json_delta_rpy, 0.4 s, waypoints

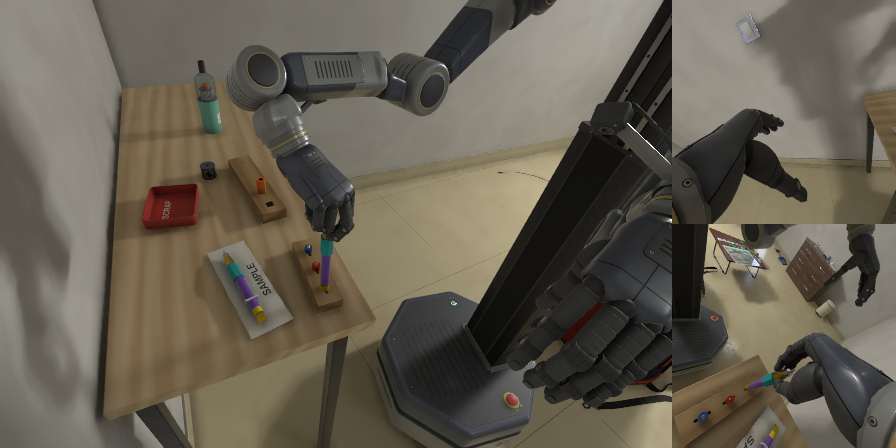R 516 61 954, -2 3 -100, -65 76 3, 8, tips 14 35 124, 24 57 125, 7 58 125, -10 40 62, -21 39 56. L 377 331 1044, 34 -7 -94, -78 -58 -24, 96, tips 15 12 123, 21 -106 124, 4 -106 125, -13 -107 122, -28 -104 102. Base. Camera 629 454 1323, -23 -71 -66, -97 25 7

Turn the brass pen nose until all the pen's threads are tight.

{"right": {"position": {"x": -1.5, "y": -0.7, "z": -3.0}, "rotation": {"roll": 0.0, "pitch": -0.1, "yaw": -35.2}, "grip": 0.00, "thumb": {"thumb_x": 2.5, "thumb_y": 15.7, "thumb_z": -5.4}, "index": {"index_x": -1.7, "index_y": -7.1, "index_z": -2.4}, "middle": {"middle_x": -0.3, "middle_y": -6.5, "middle_z": -3.1}, "ring": {"ring_x": 0.1, "ring_y": 0.0, "ring_z": -4.6}, "little": {"little_x": 0.1, "little_y": 0.8, "little_z": -3.7}}, "left": {"position": {"x": 0.1, "y": 0.8, "z": -0.3}}, "base": {"forward": 0.0, "left": -0.3, "turn_left": 0.0}}
